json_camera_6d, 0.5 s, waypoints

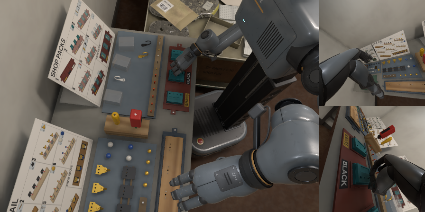R 77 -174 1217, -50 28 82, -58 60 -55, 0, tips 17 38 107, 24 52 108, 6 44 67, -13 41 60. L 90 156 525, -6 36 93, 94 -30 17, 96, tips 17 13 122, 29 -106 123, 6 -107 125, -18 -107 121. Base. Camera 1097, 6 -36 -93
{"right": {"position": [0.077, -0.174, 1.217], "rotation": [0.644, 0.752, 0.141, -0.578, 0.599, -0.554], "gripper": 0.000, "thumb": [0.017, 0.038, 0.107], "index": [0.024, 0.052, 0.108], "middle": [0.006, 0.044, 0.067], "ring": [-0.013, 0.041, 0.060]}, "left": {"position": [0.090, 0.156, 0.525], "rotation": [-0.341, -0.885, 0.319, 0.938, -0.300, 0.171], "gripper": 0.096, "thumb": [0.017, 0.013, 0.122], "index": [0.029, -0.106, 0.123], "middle": [0.006, -0.107, 0.125], "ring": [-0.018, -0.107, 0.121]}, "base": [0.000, 0.000, 0.000]}

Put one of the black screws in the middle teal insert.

{"right": {"position": [0.077, -0.173, 1.210], "rotation": [0.644, 0.752, 0.141, -0.578, 0.599, -0.554], "gripper": 0.000, "thumb": [0.017, 0.040, 0.106], "index": [0.024, 0.049, 0.107], "middle": [0.006, 0.044, 0.067], "ring": [-0.013, 0.042, 0.060]}, "left": {"position": [0.090, 0.155, 0.525], "rotation": [-0.341, -0.884, 0.319, 0.939, -0.300, 0.171], "gripper": 0.096, "thumb": [0.017, 0.013, 0.122], "index": [0.029, -0.106, 0.123], "middle": [0.006, -0.107, 0.125], "ring": [-0.018, -0.107, 0.121]}, "base": [0.000, 0.000, 0.000]}
